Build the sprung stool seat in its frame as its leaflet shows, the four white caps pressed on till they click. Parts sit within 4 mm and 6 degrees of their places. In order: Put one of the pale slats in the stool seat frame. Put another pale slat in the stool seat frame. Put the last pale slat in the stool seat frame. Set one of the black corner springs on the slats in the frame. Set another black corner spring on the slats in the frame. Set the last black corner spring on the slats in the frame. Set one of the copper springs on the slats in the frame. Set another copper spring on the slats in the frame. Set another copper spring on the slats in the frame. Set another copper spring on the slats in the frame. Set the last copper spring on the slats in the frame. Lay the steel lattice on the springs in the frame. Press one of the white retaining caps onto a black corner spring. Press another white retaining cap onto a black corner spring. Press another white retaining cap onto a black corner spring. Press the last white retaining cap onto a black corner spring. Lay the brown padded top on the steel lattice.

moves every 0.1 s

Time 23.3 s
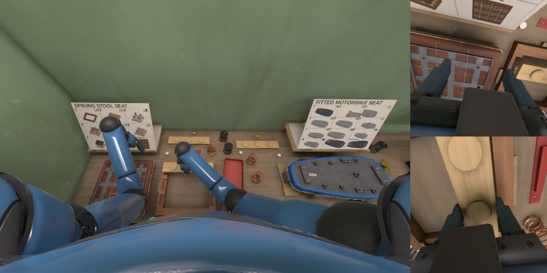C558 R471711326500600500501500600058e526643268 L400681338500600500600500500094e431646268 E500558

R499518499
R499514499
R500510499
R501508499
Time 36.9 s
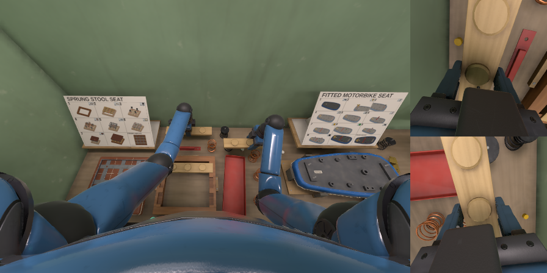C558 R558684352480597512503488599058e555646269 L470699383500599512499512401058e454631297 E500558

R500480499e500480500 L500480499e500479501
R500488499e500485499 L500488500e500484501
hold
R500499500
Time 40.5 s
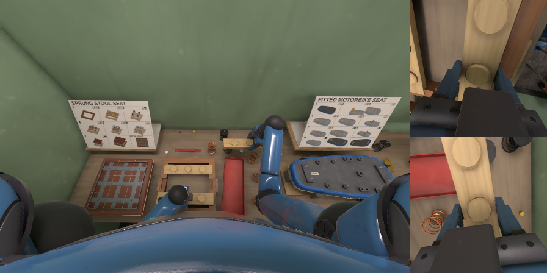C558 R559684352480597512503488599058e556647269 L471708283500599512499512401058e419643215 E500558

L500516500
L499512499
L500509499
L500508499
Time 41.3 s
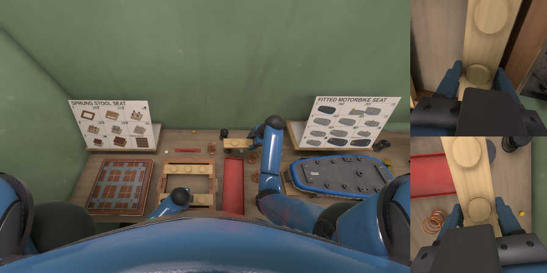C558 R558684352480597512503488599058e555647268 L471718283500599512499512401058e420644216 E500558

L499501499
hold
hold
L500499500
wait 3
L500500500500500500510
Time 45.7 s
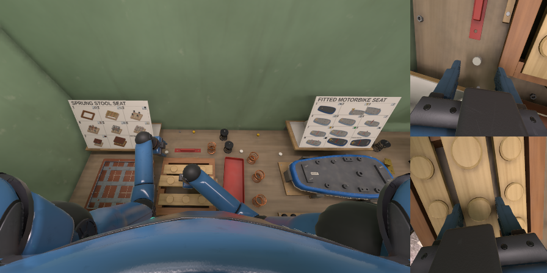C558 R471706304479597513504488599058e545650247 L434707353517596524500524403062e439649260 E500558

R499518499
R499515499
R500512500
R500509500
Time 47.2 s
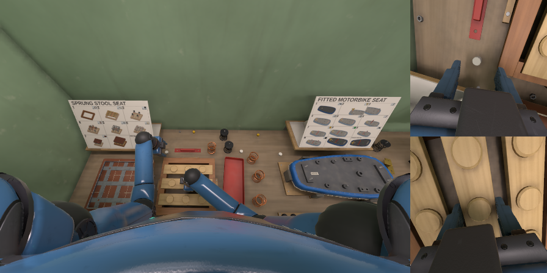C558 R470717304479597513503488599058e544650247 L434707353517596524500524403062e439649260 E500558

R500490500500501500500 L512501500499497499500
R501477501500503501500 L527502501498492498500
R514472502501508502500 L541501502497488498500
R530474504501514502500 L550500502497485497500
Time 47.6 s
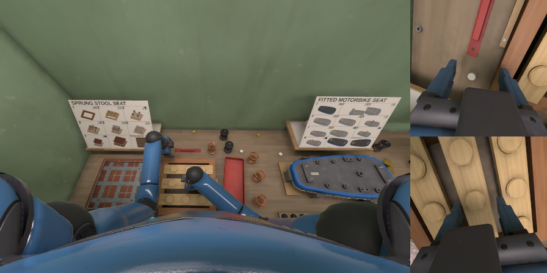C558 R475707305479596515513487598062e548650245 L448707354516596523515521403076e442649260 E500558

R542482505501517502500 L554499503497484496500
R548490506502517502500 L555498503497485496500
R550497507502517502500 L554496503498485496500
R549501507502517502500 L553494503498484496500
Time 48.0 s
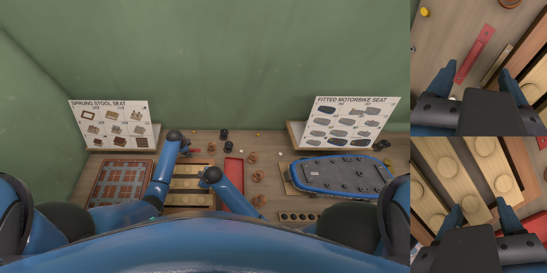C558 R495704308480595523538486591062e557650235 L472706355516596523539516409076e446648263 E500558

R549503507503517502500 L553494503497484495500
R550503507503517502500 L553493503498484495500
R550504507503517501500 L553492504499484495500
R548505506503516501500 L553491504499485495500
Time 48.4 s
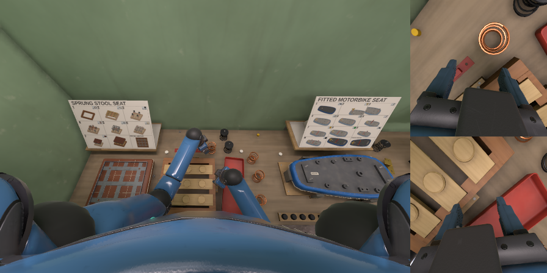C558 R517705311484594531561484578062e561648222 L496703357516596525561510421076e453646268 E500558

R541504505503514501500 L553490504498485495500
R532504504502511500500 L553490504499484495500
R518503503501506500500 L553491504500484494500
R506501501 L552493505500485494500
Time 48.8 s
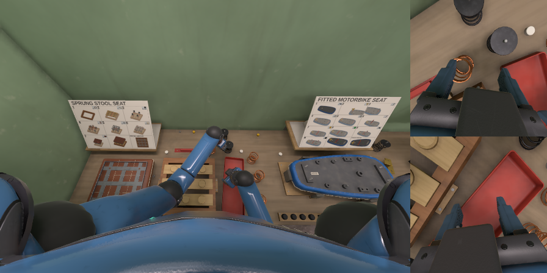C558 R529706313487593535570484569062e558646215 L520699359517595528579504438076e464642275 E500558

L543498505499487496500
R500500500 L531504505500490497500
L517505503500494498500
L505502501500498499500
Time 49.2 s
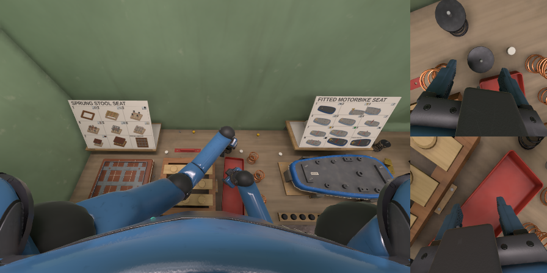C558 R528706312487593535570483569062e558646215 L531701360517594529586501449076e472637280 E500558

hold
hold
hold
hold
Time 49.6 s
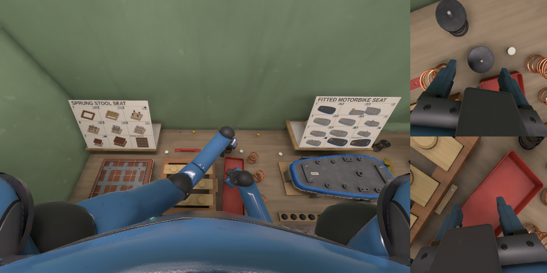C558 R529706313487593535570483569062e558646215 L531701360517594529586500449076e472637281 E500558

L504508503
L507515506
L507517507
L505517506
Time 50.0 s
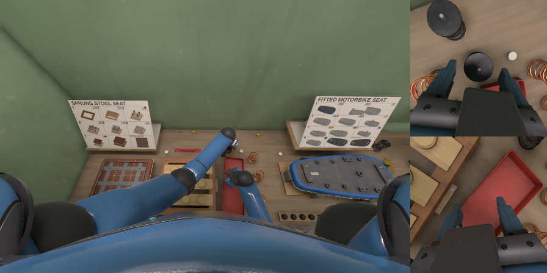C558 R529706313487593535570483569062e558646215 L534707363517594529586500449076e475634284 E500558

L504516505
L503514504
L501508502
hold
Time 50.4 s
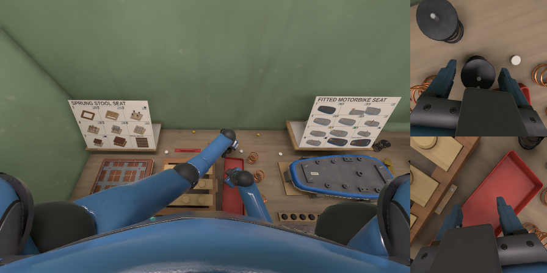C558 R529706312487593535570483569062e558646215 L535712364517594529586500449076e478630288 E500558

L500499500
L500499500500500499460
L500499500500500499460
L500500500500500500460
hold
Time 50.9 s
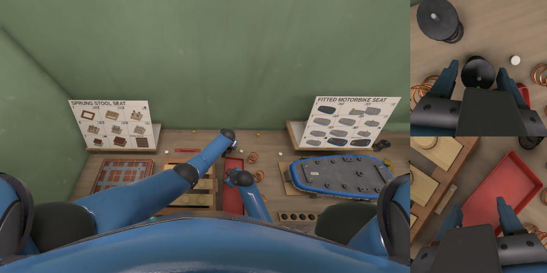C558 R529706313487593535570483569062e558646215 L535712364518594529586500449062e478630288 E500558

L500499500500500500460
L500499500500500500490
L500499500500500500490
L500499500500500500490
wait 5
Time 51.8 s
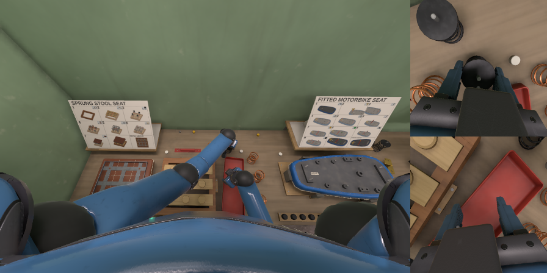C558 R529706312487593535570483569062e558646215 L535712364518594529586500449054e478630288 E500558

L497488495499499500500
L492475489498497500500
L482470480496495500500
R500500502500501500514 L473471473495493501500
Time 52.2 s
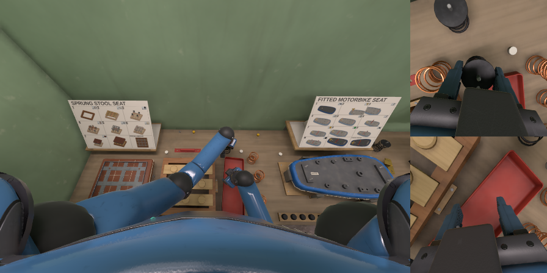C558 R529707313487593535570484569062e558646215 L529701358516595526589498454054e472636281 E500558

R500501514500502500500 L466477470494492501500
R501502529499503501500 L462484470494492501500
R501502542498504502500 L459491471495493501500
R501500550497505502500 L457494473496493501500
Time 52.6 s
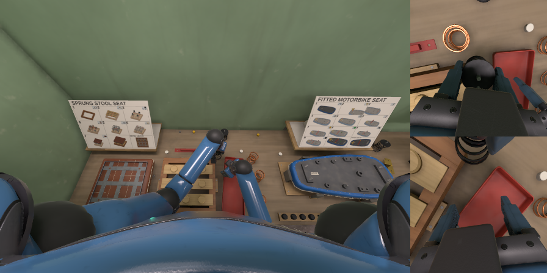C558 R529707327487593534574486566076e554649226 L512695345513597521593496464054e461645269 E500558

R502497553498506502500 L455496475497492501500
R502495553498506503500 L454497477498492502500
R501492552498506503500 L453497478499492502500
R501490552498505502500 L452497479501492501500
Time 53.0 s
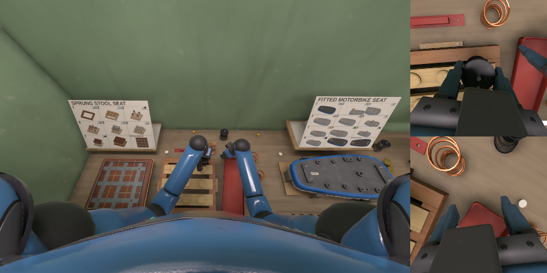C558 R530705351486594532580492559076e549650250 L492693335509597521597496476054e450649256 E500558

R501489552498505503500 L452498482502493501500
R502488552498506503500 L451499485502493502500
R501488551498506502500 L451498487503492502500
R501489549499505503500 L450498489505492501500
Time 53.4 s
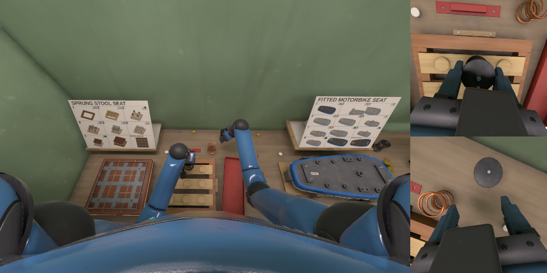C558 R530700374484594530585498552076e547645274 L470692328505597526599498487054e442651241 E500558

R500495540499504503500 L450499492505492501500
R499502528499503502500 L452501495505493501500
R499503514500502500500 L462505497505494501500
L474509499504495501500
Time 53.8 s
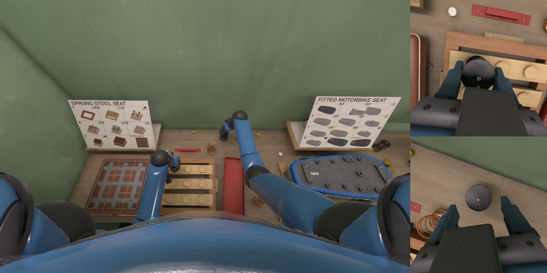C558 R530701385484594529587500549076e546638288 L452693327501594533600499497054e441650229 E500558

R500499499501500500500 L487507500
hold
hold
hold
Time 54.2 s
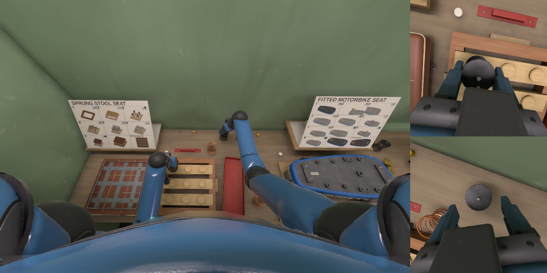C558 R530700385483594530587500549076e546638288 L450695327500594534600500499054e441649228 E500558

R499508503 L501505500501500500500
R497516506 L501511499
R496518506 L500511499
R497517505 L500508499
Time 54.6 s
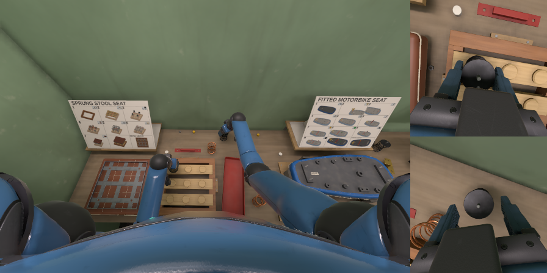C558 R529707387483594530587500549076e546636291 L450699327500594535600500499054e441649227 E500558

R497515505 L500507499
R497514504 L501506499
R499507503 L500503500
L500501500
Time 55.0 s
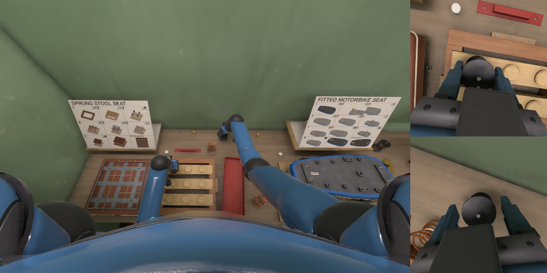C558 R528712389483594530587500549076e545634295 L450701326500594535600500499054e441649227 E500558

R500499500
R500500499500500500460 L500500499500500500510
R500500500500500500460
R500500500500500500460 L500500500
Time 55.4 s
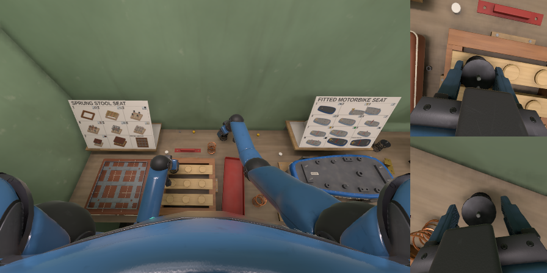C558 R528712389483594530587500549076e545634295 L450701326500594535600500499054e441649227 E500558

hold
R500499500500500500460
R500499500500500500460 L500500500
R500499500500500500490
R500499500500500500490
R500499500500500500490
hold
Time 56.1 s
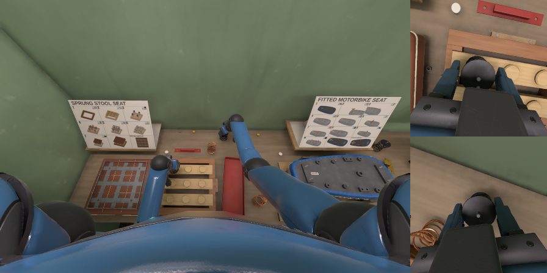C558 R528712389483594530587500549055e545634295 L450701326500594535600500499064e441649227 E500558

hold
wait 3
R501487497500501500500 L500486500
R502473493500502500500 L500472500501500500500
R500464486500503500500 L501461503503500500500
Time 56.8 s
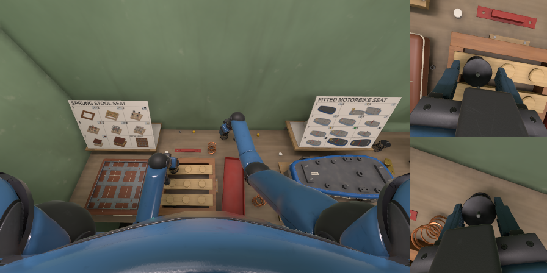C558 R528704386484594530588500547055e545636291 L450693326500593536600500499064e441649226 E500558

R495460479500503500500 L502454507506500500500
R489464471500504500500 L503451512507500500500
R483471466500504500500 L504452515507500500500
R479479462500504500500 L504452516507500500500
